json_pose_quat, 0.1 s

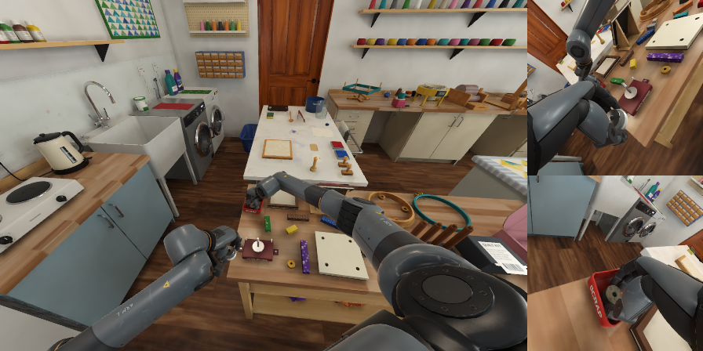R 697 -213 20, -1 0 -100, 99 12 -1, 37, tips 16 21 123, 26 75 124, 6 73 124, -14 43 56. L 445 -40 123, -1 0 -100, -62 79 0, 38, tips 17 -18 124, 26 -73 125, 6 -72 125, -13 -42 57. Base. Camera 129 -33 690, 72 -30 -63, -38 -92 0
{"right": {"position": [0.697, -0.213, 0.020], "rotation": [0.005, -0.663, -0.748, 0.002], "gripper": 0.037, "thumb": [0.016, 0.021, 0.123], "index": [0.026, 0.075, 0.124], "middle": [0.006, 0.073, 0.124], "ring": [-0.014, 0.043, 0.056]}, "left": {"position": [0.445, -0.040, 0.123], "rotation": [0.003, 0.327, -0.945, -0.001], "gripper": 0.038, "thumb": [0.017, -0.018, 0.124], "index": [0.026, -0.073, 0.125], "middle": [0.006, -0.072, 0.125], "ring": [-0.013, -0.042, 0.057]}, "base": [0.000, 0.000, 0.000]}

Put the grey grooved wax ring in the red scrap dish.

{"right": {"position": [0.697, -0.213, 0.021], "gripper": 0.042, "thumb": [0.017, 0.017, 0.123], "index": [0.026, 0.075, 0.125], "middle": [0.006, 0.075, 0.124], "ring": [-0.013, 0.042, 0.057]}, "left": {"position": [0.445, -0.041, 0.123], "gripper": 0.023, "thumb": [0.018, -0.032, 0.122], "index": [0.025, -0.066, 0.124], "middle": [0.006, -0.066, 0.123], "ring": [-0.013, -0.041, 0.057]}}
